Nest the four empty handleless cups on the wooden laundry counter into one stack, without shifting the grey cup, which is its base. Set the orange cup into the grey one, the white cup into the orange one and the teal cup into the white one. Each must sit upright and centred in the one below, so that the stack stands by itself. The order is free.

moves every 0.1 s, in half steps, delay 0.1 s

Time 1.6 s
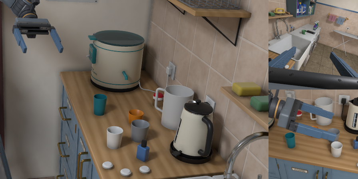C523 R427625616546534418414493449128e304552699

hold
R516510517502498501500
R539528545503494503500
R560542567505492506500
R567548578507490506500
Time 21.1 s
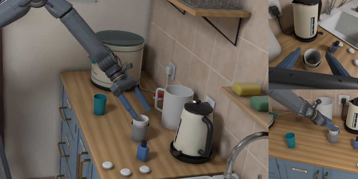C523 R527703665563564456443500418093e403587696

R431494574499484502500
R427504579499482502500
R427504579499480502500
R427506579501478502500
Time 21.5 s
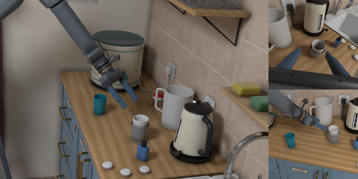C523 R512700683568564464454500411093e392576703

R427506579501478502500
R427508579501480502500
R427506579502480501500
R430508576502482501500
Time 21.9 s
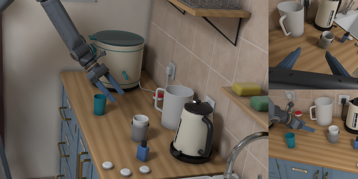C523 R497701700572565475468500405093e383570707

R433508572499484502500
R441510566499486502500
R448514556502488501500
R461522543502492501500
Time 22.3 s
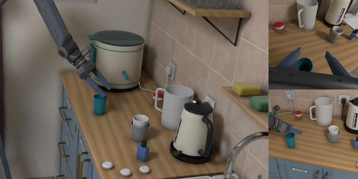C523 R485703713574565483477499403093e378567711

R472526532499494502500
R485520516
hold
hold
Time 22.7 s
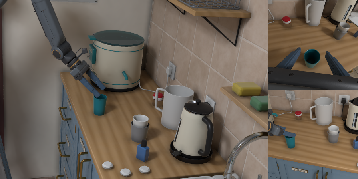C523 R479707720574566486482499402093e378568714

hold
hold
R505516497
R509530496
R509538498
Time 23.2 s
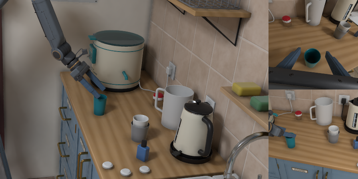C523 R480709720574566486482499402093e379568714

R502532501
R500520500
hold
hold
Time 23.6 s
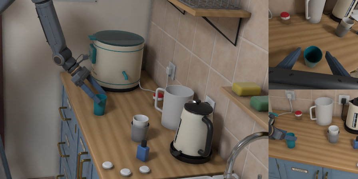C523 R480715720574566486482499402093e385573716

R500498500500500500468
hold
hold
hold
hold
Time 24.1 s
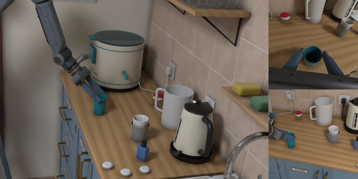C523 R480715720574566486482499402063e385572716

hold
hold
R500500500500500500496
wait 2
R501470498
R504438495500504500500
R513412483500508500500
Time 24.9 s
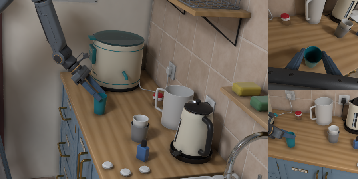C523 R481708719574566485481499402063e380569714

R527406470500512500500
R538404455500514500500
R547410445500516500500
R559428434501518498500
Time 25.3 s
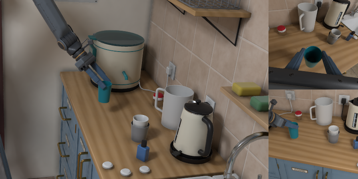C523 R488689711572566479472500404063e370562708

R567446426501520498500
R574466417500520500500
R576480416500520500500
R577492412498520499500
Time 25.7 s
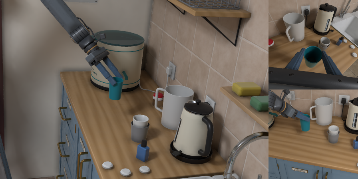C523 R502681694568566469459501409063e375564704

R577498414498518499500
R577500414499518498500
R576500418501516498500
R570500424500514500500
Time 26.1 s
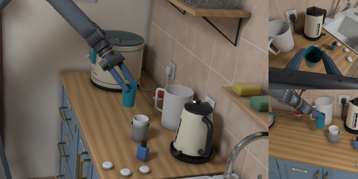C523 R518681676564566461447500415063e387572699

R561504432500512500500
R549512445499508498500
R537518459499506498500
R521512479
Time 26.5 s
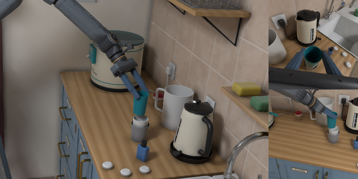C523 R528684664561566456442500419063e396579695

hold
hold
R500500500
R500504500
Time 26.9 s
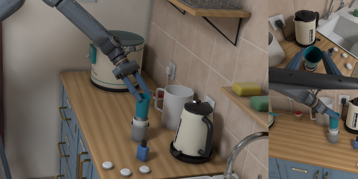C523 R529684663561566456441500419063e397580695

R500520500
R500538500
R500550500
R498550499
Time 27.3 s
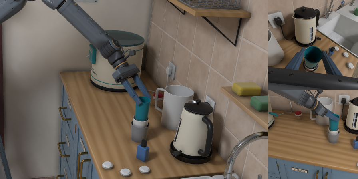C523 R529689663561566456441500419063e399582695

R498544499
R500532500
R500518500
hold
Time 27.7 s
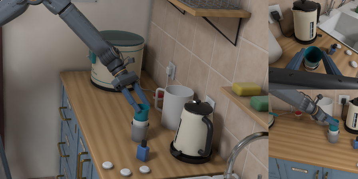C523 R529698663561566456442500419063e402586695

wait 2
R500500500
R500504500
R500508500
R500510500
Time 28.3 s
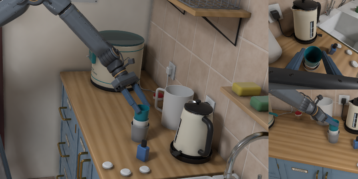C523 R529698663561566456441500419063e403586695

R500510500
R500510500
R500500500
hold
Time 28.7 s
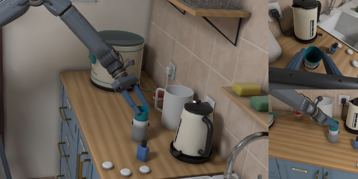C523 R529700663561565456441500419063e403587695

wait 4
R500500500500500500525
hold
hold
hold
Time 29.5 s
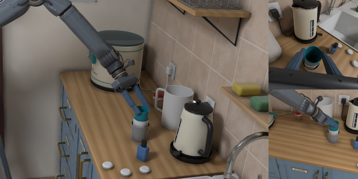C523 R529700663561566456441500419063e403587695

hold
hold
hold
hold
R490472505
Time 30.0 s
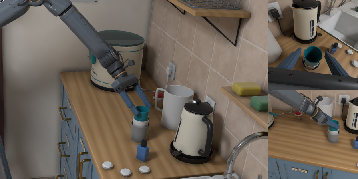C523 R529700663561566456442500419088e403587695

R480446513500500500540
R469428520
R464434525
R458438530
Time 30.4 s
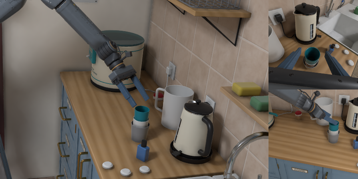C523 R524687667561566456442500419105e395578697

R458448530
R461460526
R469466522
R482480513
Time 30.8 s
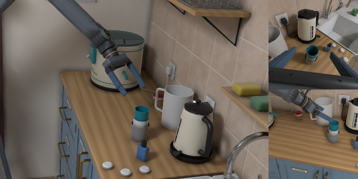C523 R516678673562566456442501419128e386571699

hold
R500500500
hold
hold
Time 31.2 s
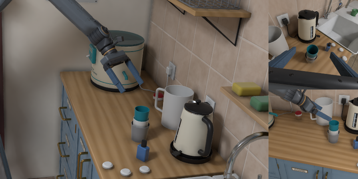C523 R515677674561566456442500419128e385570699

hold
hold
hold
hold
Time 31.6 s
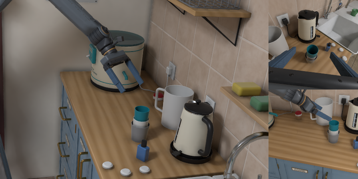C523 R515677674561566456442500419128e385570699

hold
hold
hold
hold
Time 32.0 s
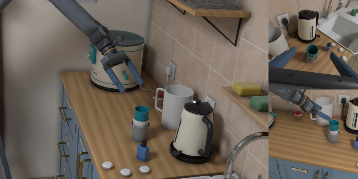C523 R515677674561566456442500419128e385570699

done
